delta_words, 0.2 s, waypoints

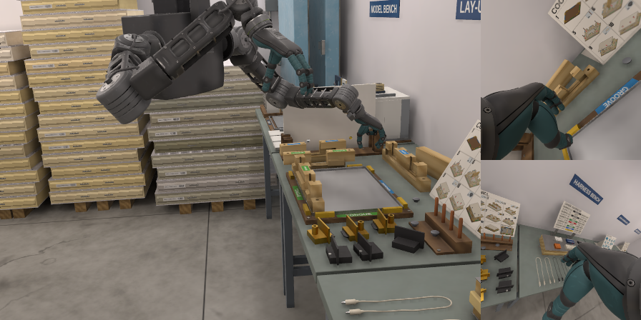R 97 174 1103, 0 100 0, 80 0 -60, 96, tips 15 -12 123, 21 106 124, 4 106 125, -13 107 122. L 458 507 1739, -2 96 26, -100 -1 -5, 50, tips 15 -15 124, 24 -79 126, 6 -79 126, -10 -40 66. Base. Camera 657, -2 30 95, 100 6 0

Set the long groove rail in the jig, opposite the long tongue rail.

R right 0 L right 49 away 23 tipaway 3 open 1t500501501i500500500m500500500r500500500
